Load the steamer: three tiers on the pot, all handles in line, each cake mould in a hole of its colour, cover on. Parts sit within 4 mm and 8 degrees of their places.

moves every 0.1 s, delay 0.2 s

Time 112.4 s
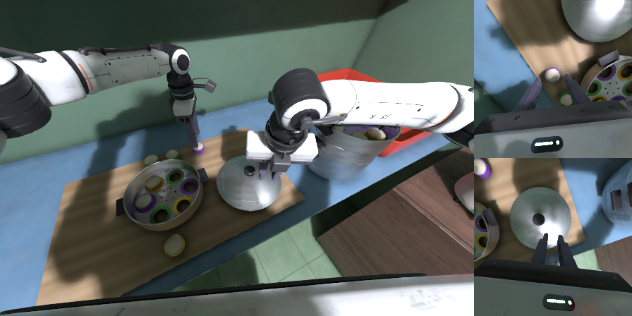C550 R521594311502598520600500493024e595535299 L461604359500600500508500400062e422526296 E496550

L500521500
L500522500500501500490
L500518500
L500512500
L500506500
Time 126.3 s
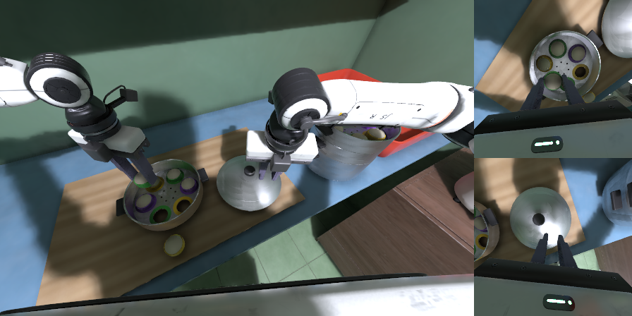C550 R521594311502598520600500493024e595535299 L437594304499600501598501481046e378511260 E496550

L509504480499497500500
L505505488499498500500
L503504495
L501501499
hold
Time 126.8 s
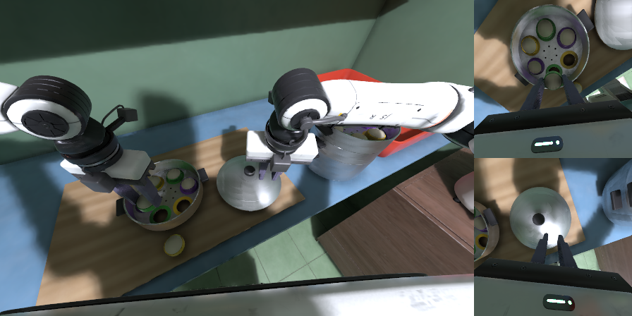C550 R521594311502598520600500493024e595535299 L443596292500600500599500490046e378510260 E496550

hold
L500511500
L500524500
L500533500
L500535501
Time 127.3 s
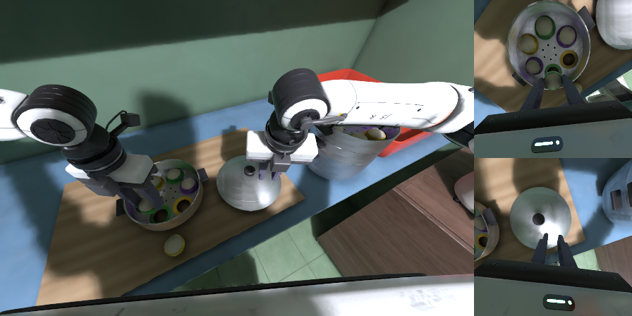C550 R521594311502598520600500493024e595535299 L443601292500600500599500490046e378512262 E496550

L500528501
L500519500501500499510
L500509500
L500502500
hold
